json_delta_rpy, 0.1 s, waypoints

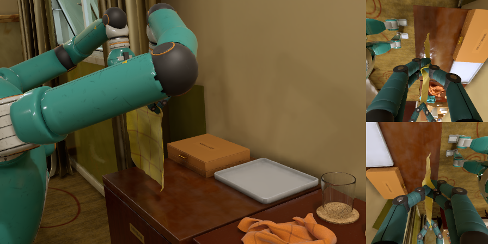R 447 -104 278, 0 26 -97, -100 0 0, 0, tips 0 0 144, 12 9 145, -12 2 147. L 447 94 276, 0 -17 -98, 100 1 0, 0, tips 0 1 145, 12 -1 146, -12 -6 148. Base. Camera -37 -1070 520, 48 84 -26, 85 -51 -7

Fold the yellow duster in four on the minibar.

{"right": {"position": {"x": -26.6, "y": -0.6, "z": -14.1}, "thumb": {"thumb_x": 0.0, "thumb_y": 11.6, "thumb_z": -6.6}, "index": {"index_x": 0.0, "index_y": -7.4, "index_z": -3.7}, "middle": {"middle_x": 0.0, "middle_y": -12.9, "middle_z": -6.1}}, "left": {"position": {"x": -26.2, "y": 1.0, "z": -13.9}, "rotation": {"roll": -0.7, "pitch": -0.1, "yaw": -0.1}, "grip": 0.01, "thumb": {"thumb_x": 0.0, "thumb_y": -28.6, "thumb_z": -20.7}, "index": {"index_x": 0.0, "index_y": 22.3, "index_z": -13.4}, "middle": {"middle_x": 0.0, "middle_y": 26.8, "middle_z": -15.4}}, "base": {"forward": 0.5, "left": 0.2, "turn_left": 0.0}}
